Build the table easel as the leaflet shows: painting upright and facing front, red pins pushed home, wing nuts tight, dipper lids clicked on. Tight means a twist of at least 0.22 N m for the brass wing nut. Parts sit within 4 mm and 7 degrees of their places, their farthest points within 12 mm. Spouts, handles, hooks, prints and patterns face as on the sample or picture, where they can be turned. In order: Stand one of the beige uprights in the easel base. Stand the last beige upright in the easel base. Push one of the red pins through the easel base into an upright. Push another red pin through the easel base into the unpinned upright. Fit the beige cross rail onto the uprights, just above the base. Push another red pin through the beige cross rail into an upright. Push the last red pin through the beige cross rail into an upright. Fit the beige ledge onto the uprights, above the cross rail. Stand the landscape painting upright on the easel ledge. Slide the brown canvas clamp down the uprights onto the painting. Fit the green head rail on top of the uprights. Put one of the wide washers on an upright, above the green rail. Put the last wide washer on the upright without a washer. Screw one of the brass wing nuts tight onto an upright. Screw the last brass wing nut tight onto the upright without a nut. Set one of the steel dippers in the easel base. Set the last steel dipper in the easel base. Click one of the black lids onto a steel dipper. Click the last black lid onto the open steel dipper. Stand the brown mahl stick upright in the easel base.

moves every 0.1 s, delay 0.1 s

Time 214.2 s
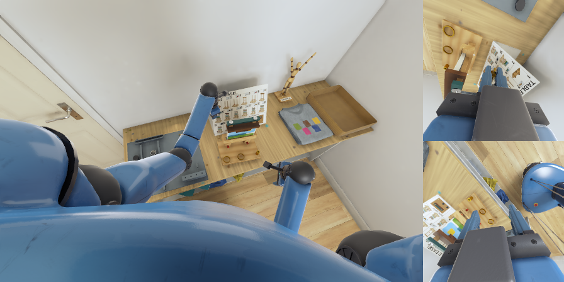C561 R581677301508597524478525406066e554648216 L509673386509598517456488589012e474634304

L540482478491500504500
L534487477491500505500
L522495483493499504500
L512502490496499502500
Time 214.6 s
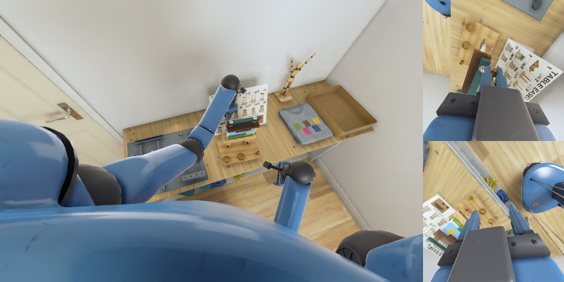C561 R581677301508597524478525406066e553648216 L527666378502600504455498590012e486626309

L504503495
hold
hold
L500500500
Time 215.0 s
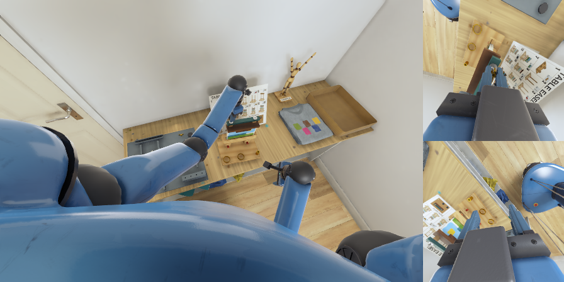C561 R581677301508597524478525406066e553648216 L530666375500600500455500589012e488625309

L500501500
L501503499
L501506498500501500500
L500508499
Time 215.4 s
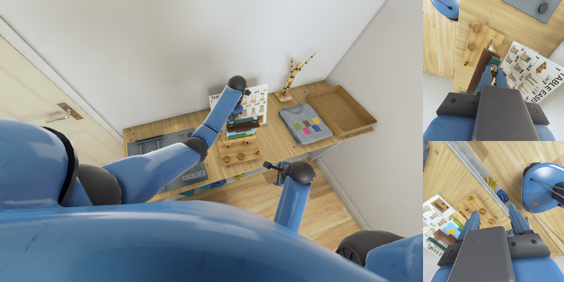C561 R581677301508597524478525406066e553648216 L530667375500600500455500589012e488625309

L500508500
L500507500
L500506500500502500500
L500504500500516500500
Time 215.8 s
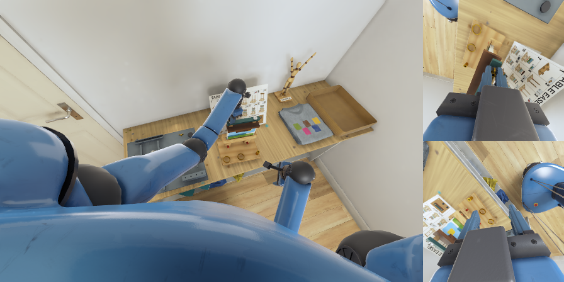C561 R581677301508597524478525406066e554648216 L530671375500600500455500590012e488626308

L500502501500532500500
L500502501500544500500
L500502501500551500500
L500502501500555500500
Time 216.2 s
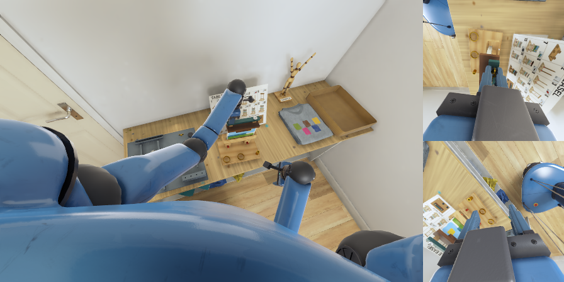C561 R581677301508597524478525406066e554648217 L530671375500600500496500600012e488626309

L500502501500556500500
L501502501500556500500
L501502501500555500500
L501502500500555500500
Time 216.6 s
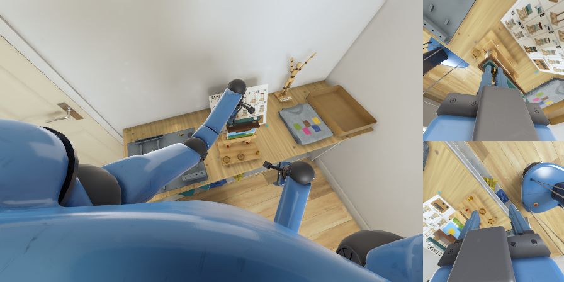C561 R581677301508597524478525406066e554648216 L531671376500600500571500570012e488625309

L501502500500555500500
L501502500500556500500
L501502499500556500500
L501502499500555500500
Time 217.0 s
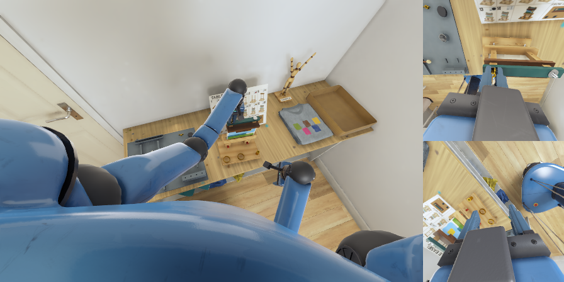C561 R581677301508597524478525406066e554648216 L531671376500600500600500495012e488625309

L501502499499555500500
L501502499499556500500
L500502498500556500500
L500502498500556500500
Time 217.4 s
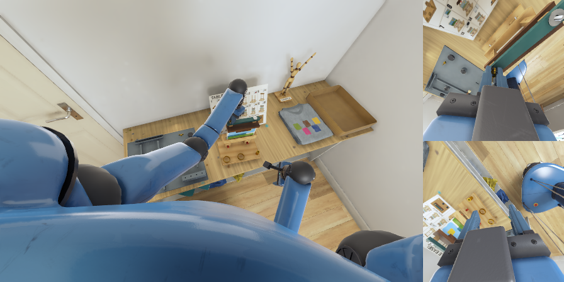C561 R581677301508597524478525406066e554648216 L532671376500600500563500423012e488625310

L500502498500556500500
L500502498500555500500
L500502498500555500500
L499502498499556500500
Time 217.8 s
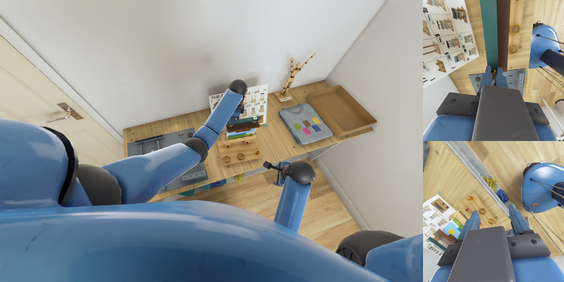C561 R581677301508597524478525406066e554648216 L532671375500600501485501401012e488625309

L499502498500556500500
L499502499500555500500
L499502499500556500500
L499502499500556500500
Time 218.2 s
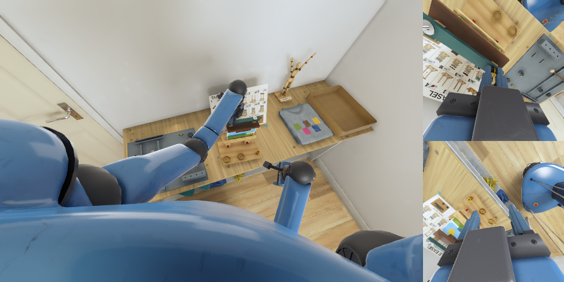C561 R581677301508597524478525406066e554648216 L531671375500600500417501444012e488626309

L498502500500554500500
L499502500500548500500
L499502500500540500500
L499502500500523500500
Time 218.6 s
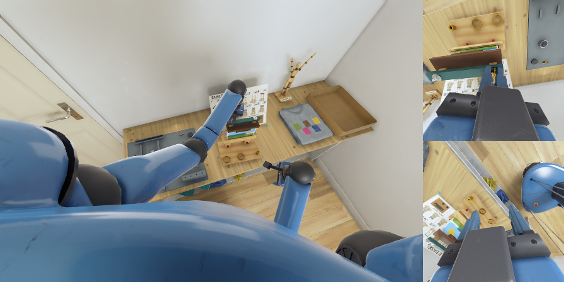C561 R581677301508597524478525406066e554648216 L531671375500600500402500520012e488626309

L500502500500508500500
hold
hold
L500501500
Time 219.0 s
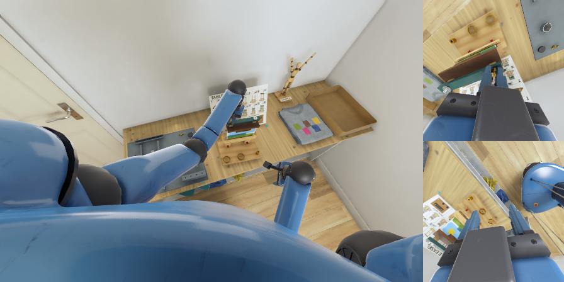C561 R581677301508597524478525406066e554648216 L531671375500600500408500539012e488626308

L500501500500500500531
hold
hold
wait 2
L500499500
